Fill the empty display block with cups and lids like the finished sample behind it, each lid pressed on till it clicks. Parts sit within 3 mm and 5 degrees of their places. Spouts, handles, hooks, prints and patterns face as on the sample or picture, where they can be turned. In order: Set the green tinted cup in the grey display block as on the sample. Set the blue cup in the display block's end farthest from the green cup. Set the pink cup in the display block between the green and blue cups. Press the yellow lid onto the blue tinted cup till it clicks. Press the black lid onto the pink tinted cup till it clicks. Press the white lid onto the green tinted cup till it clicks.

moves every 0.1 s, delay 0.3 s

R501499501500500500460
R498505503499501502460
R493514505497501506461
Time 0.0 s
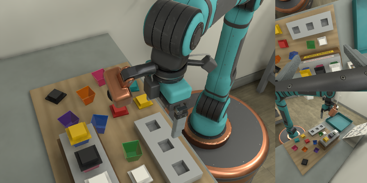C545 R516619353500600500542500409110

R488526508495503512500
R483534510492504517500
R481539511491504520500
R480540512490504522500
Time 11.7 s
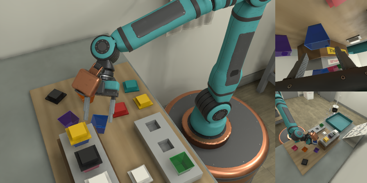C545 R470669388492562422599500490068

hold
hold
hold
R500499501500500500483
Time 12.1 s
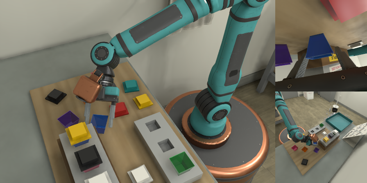C545 R470675388492562422600500490068

hold
hold
hold
hold
hold
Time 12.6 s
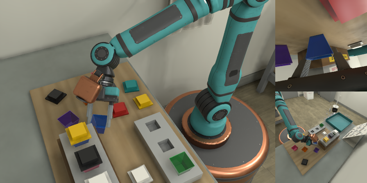C545 R470675388492562422600500490053

R504488500500500500497
R508477500500501500496
R516468499500507500508
R524467499500514500500
R530472499500521500508
R533478499500524500500
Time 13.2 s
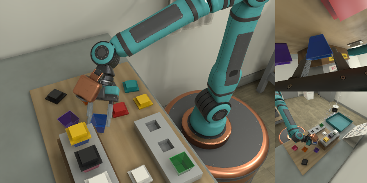C545 R470673388492562422600500490051

R533485500500525500500
R533490501500525500500
R533493501500526500500
R533494502500525501500
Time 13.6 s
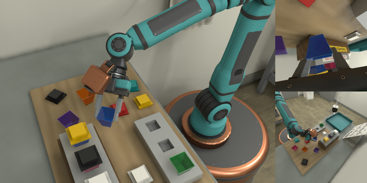C545 R478664388479562425596500473052

R532496502500524501500
R530496502499522501500
R528497501499521500500
R526497501499520500500
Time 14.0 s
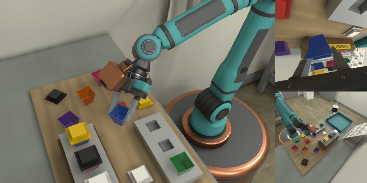C545 R488662388460563433586500449051

R525498501499519500500
R526498501500518500500
R527499501500518500500
R528501502500518500500
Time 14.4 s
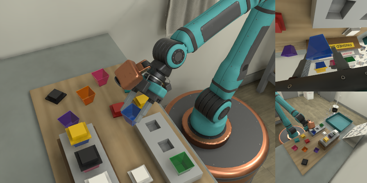C545 R496662388446562444572500431051

R528504502500518501500
R527507502499517501500
R521506501499513501500
hold
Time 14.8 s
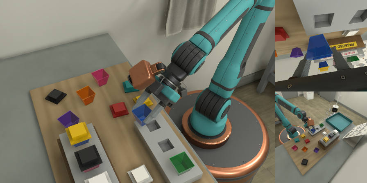C545 R504662388437563455558500418051

hold
hold
hold
hold
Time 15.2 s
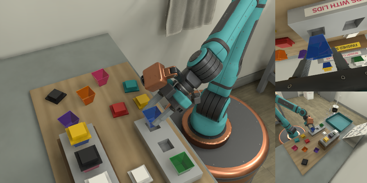C545 R511664389430562464545500411051

R501508500
R501516500499499500500
R501520500
R501518501
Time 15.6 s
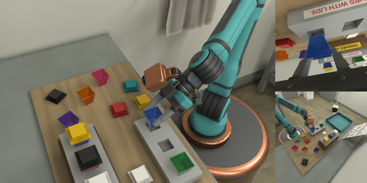C545 R511664389429562465544500410051

R501512501
hold
hold
hold
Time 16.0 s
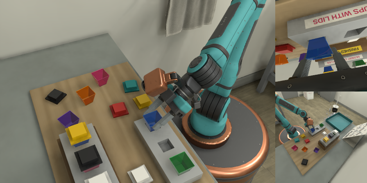C545 R511670389430562464545499411051

hold
R501499500500500500517
hold
hold
hold
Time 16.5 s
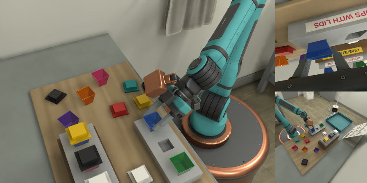C545 R511671389430562464545499411051

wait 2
R499489501
R497477504
R490464513500499500500
R481458524500498500500
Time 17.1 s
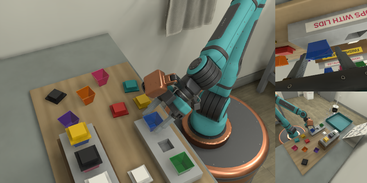C545 R512671389430562464545499411068

R472464536500497500500
R465474543500497500500
R462486547501497500500
R460494548501497500500
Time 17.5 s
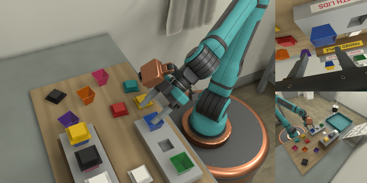C545 R508661393431562463546499411068

R460500549501497501500
R459503550501496501500
R458504551501496501500
R457505552501496500500
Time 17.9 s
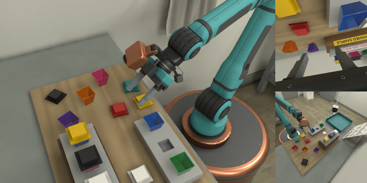C545 R498657405432563461549499413068

R456505553501497500500
R456506554501497500500
R455507555501496500500
R455509555
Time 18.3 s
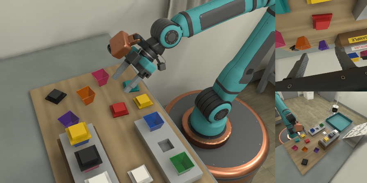C545 R484658421434563458553499415068

R458513551501497500500
R466517542500497500500
R475518531
R486513519
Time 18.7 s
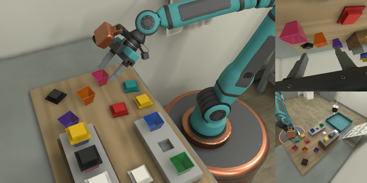C545 R471661438436564456556499417068

hold
hold
hold
hold
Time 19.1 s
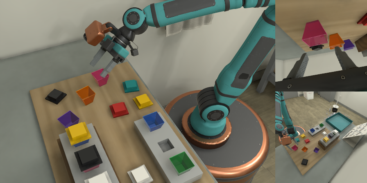C545 R463666447438564455558499419068

R501510500
R501520500501501500500
R501527500
R501525500
R501517500
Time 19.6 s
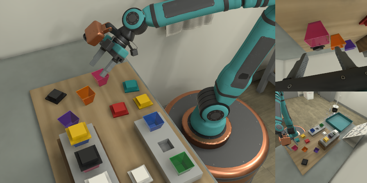C545 R463666448437564455558499419068

hold
hold
hold
hold
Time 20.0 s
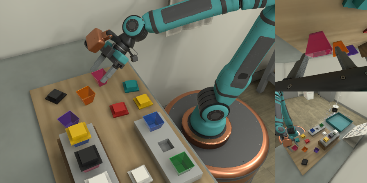C545 R463673447437564456557500418068

R500499501500500500483
hold
hold
R501499500
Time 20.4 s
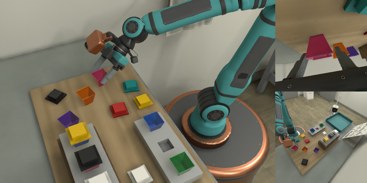C545 R463675447437564456557500418068

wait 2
R503488498500500500497
R506476494500500500496
R514464483500501500508
R524459471500501501508
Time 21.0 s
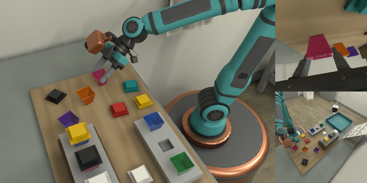C545 R463675447437564456557500418052

R533462458499502501500
R539469450499502501500
R543477445499503500500
R544483443499503500500
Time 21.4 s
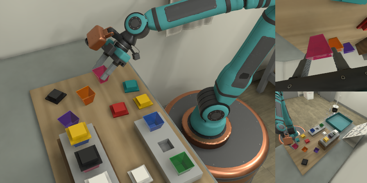C545 R465667444437564457557500418051

R544486443499503500500
R544487444
R543488445499502500500
R542488446500502500500
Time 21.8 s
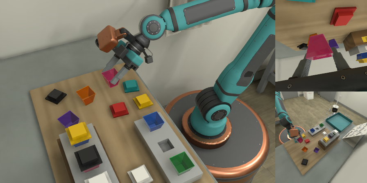C545 R477659428435564458554500416052

R542489446500503500500
R541489446500503500500
R542489445499503500500
R542489445499503500500
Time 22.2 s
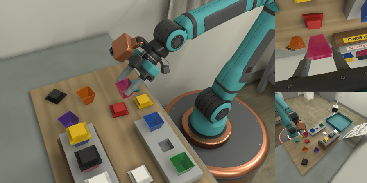C545 R490656411434564460552500414052

R543491444499503500500
R544494442500503500500
R544503443500503499500
R541517446
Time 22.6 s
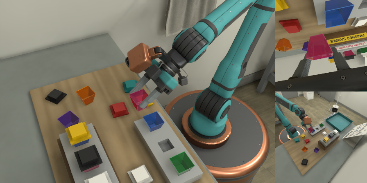C545 R502653395432563463549500413052

R535530455500502499500
R524537469500502500500
R515536482
R507525492
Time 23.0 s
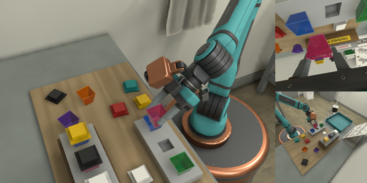C545 R513652380431563465546500411052

hold
hold
hold
hold
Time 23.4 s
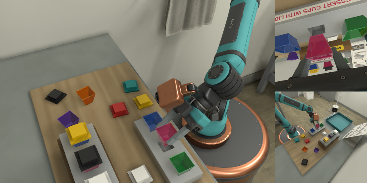C545 R521663370430563466544500410052

hold
R501508501
R500515501
R500519501500500499500
R500517501
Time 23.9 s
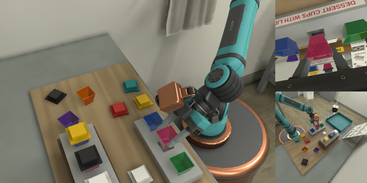C545 R521664370431563466544500410052

R501511501
hold
hold
hold
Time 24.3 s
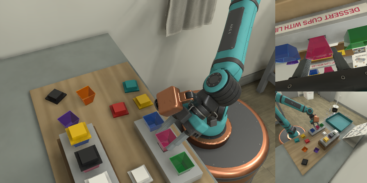C545 R521669370431564466544500410052

hold
R501499500500500500517
hold
hold
hold
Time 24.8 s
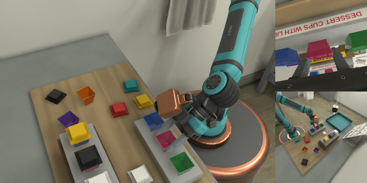C545 R521671370431564466544500410052

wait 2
R500488502
R499476507
R495464520
R491460535
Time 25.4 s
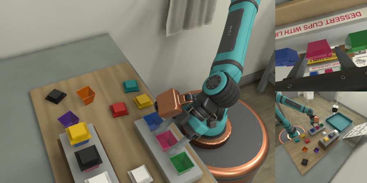C545 R521671370431564466544500410069

R486468551
R483481563501500499500
R481495569
R481504571501500499500
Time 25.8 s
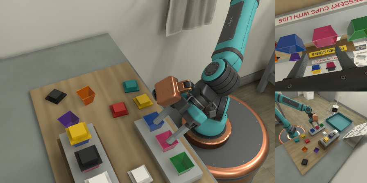C545 R520663374431564466544500410069

R481509570
R482512568501500499500
R482517565
R483522561501501499500
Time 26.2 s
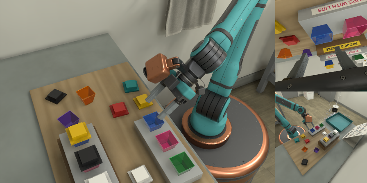C545 R513659396432565466545500411069

R485527552
R489531539
R493527525
R496518513
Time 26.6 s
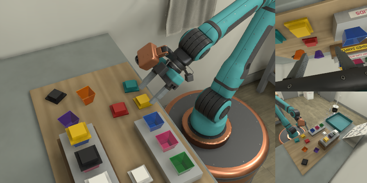C545 R508665415433566466545499411069

hold
hold
R500501501
hold
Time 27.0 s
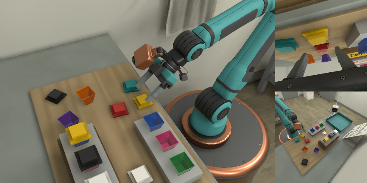C545 R506672423433567467544499410069

hold
R500505500
R500514500
R500520499
R501522499
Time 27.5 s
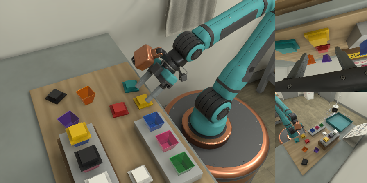C545 R505673424433567467544500410069

R501517499
hold
hold
R500501500
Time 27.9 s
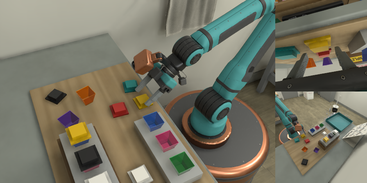C545 R505678423433567467544500410069

hold
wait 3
R499499500
hold
hold
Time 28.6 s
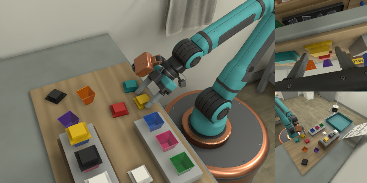C545 R506680423433567467544500410069

hold
R500500500500500500462
hold
hold
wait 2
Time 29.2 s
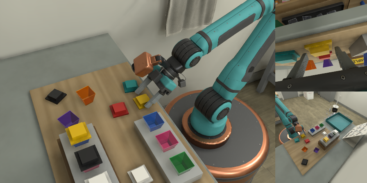C545 R505680423433567467544500410069

hold
R500486499500500500490
R501472497
R503453489
R506444479
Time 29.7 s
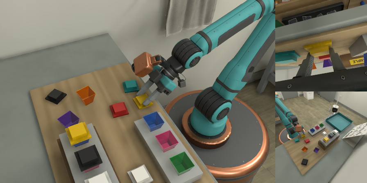C545 R505680423433567467544500410040

R509447464
R512457451
R514473440
R515485432
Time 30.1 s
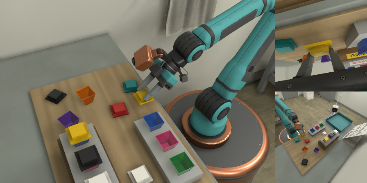C545 R506670421433567467544500410040

R515497434
R514507443
R511510460
R507508477
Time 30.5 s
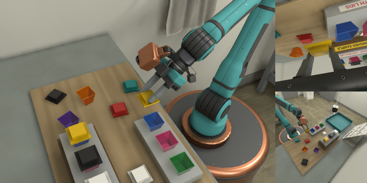C545 R509660408433567468544500410040

hold
hold
R501500499
hold
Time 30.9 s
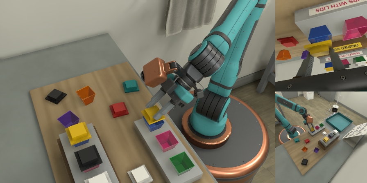C545 R513661391433567467544500410040

hold
R501502500
R501506500
R501508500501500500500
R500509500
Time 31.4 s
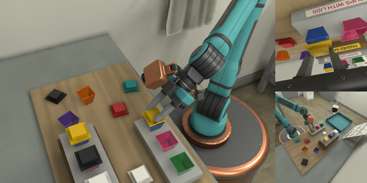C545 R513662390433567467544500410040

R500506500
hold
R501501500
hold
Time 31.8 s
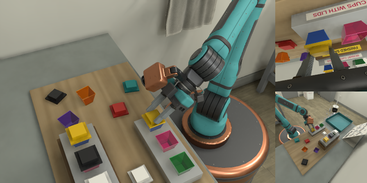C545 R513664390433567468544500410040

hold
hold
hold
hold
